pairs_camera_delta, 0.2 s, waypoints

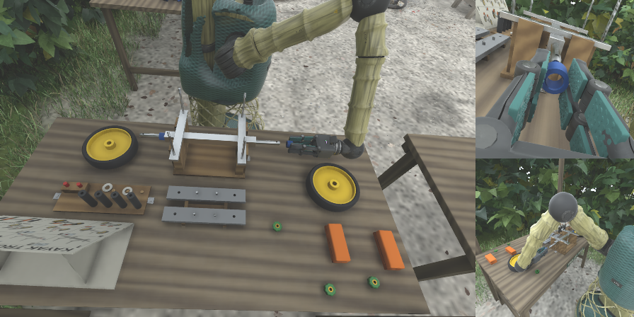R 215 -54 862, -100 -6 -5, 2 -82 57, 22. Base. Camera 768, 8 -57 -82

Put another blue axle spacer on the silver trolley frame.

position x=-7 y=+0 z=-1 rotation rx=+0.0 ry=+0.1 rz=-0.1 grip=-9 | base forward=+0 left=+0 turn_left=+0.1
